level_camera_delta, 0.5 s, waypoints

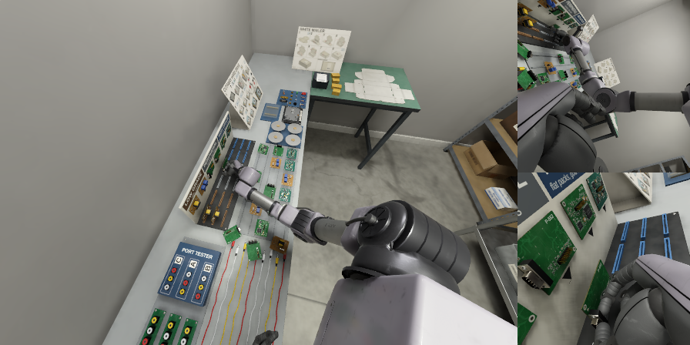R -183 779 512, -81 59 3, 18 21 96, 2, tips 15 34 108, 22 56 110, 5 45 65, -12 42 57, -28 39 52. L 51 570 -166, 92 -22 32, 28 -19 -94, 96, tips 15 12 123, 26 -105 124, 5 -106 125, -16 -106 122, -40 -102 103. Base. Head -57 57. Camera 805, 0 84 54, 100 0 0

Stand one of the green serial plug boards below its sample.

R500500500500500500503t500498500i500502500m500500499r500500500l500500499 L500500500t500500500 B500500500
